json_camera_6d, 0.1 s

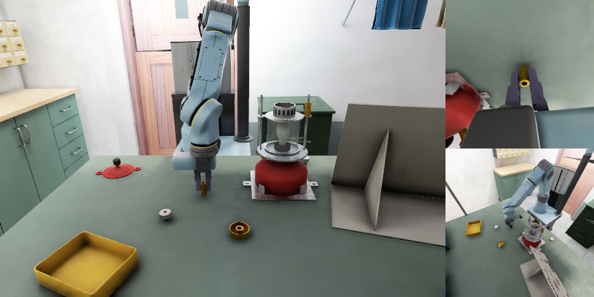R -43 96 739, 3 93 38, -100 1 7, 14. Base. Camera 405, -3 -92 -39
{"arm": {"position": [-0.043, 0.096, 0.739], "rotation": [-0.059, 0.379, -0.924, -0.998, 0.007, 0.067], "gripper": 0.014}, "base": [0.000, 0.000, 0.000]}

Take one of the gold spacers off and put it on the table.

{"arm": {"position": [-0.042, 0.104, 0.743], "rotation": [-0.060, 0.378, -0.924, -0.998, 0.006, 0.067], "gripper": 0.000}, "base": [0.000, 0.000, 0.000]}
